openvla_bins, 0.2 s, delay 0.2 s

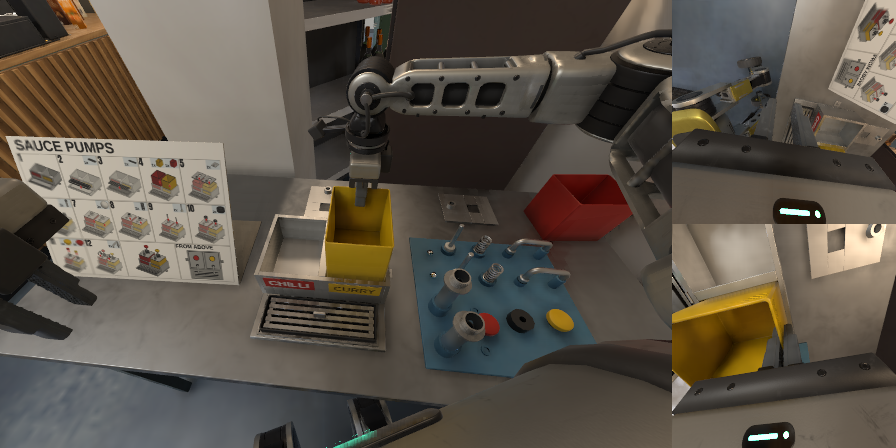R 49 -51 496, 0 66 75, 9 -75 66, 3. L -262 85 237, 0 66 75, 10 -75 66, 22. Base. Head -17 49. Camera 1266, 0 -66 -75

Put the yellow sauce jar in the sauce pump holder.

128 138 140 128 128 128 0 128 128 128 128 128 128 51 128 128 128 128 128
